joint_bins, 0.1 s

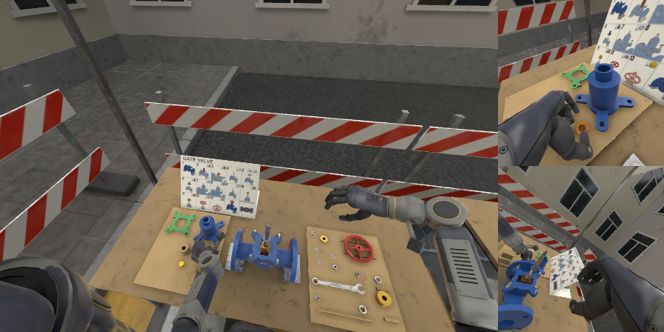R joints 70 40 -64 89 96 -79 -66, 476 -201 1124, 18 42 -89, 34 82 46, 40, tips 15 19 125, 21 74 126, 4 75 125, -12 75 122, -27 77 109. L joints 74 -10 -65 58 -71 -32 127, 436 252 766, 43 -12 -89, -28 -96 0, 24, tips 16 -20 107, 17 -74 107, 6 -44 74, -10 -40 66, -21 -39 60. Torso joints 776. Base. Camera 114 12 1640, 70 12 -70, 17 -99 0

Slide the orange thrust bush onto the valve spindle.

128 128 128 128 128 128 128 107 128 128 128 128 128 128 128 128 128 128 128 128 128 128 128 129 130 125 126 128 127 131 64 128 128 128 128 128 128 128 128 128 128 128 128 128 128 128 128 128 128 128
